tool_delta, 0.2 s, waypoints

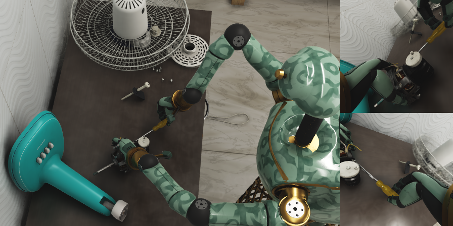R 34 1563 882, 0 96 -27, -62 21 76, 10, tips 14 26 104, 18 49 106, 4 49 105. L -88 1567 762, -12 99 12, 61 17 -78, 71, tips 4 1 104, 19 -84 106, 4 -81 105. Camera 1615, 3 86 50, 100 -3 0

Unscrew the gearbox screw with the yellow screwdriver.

R500502502576505512490t503518494i499486494m500495498 L502501504500501501485t511452490i498531502m500517499
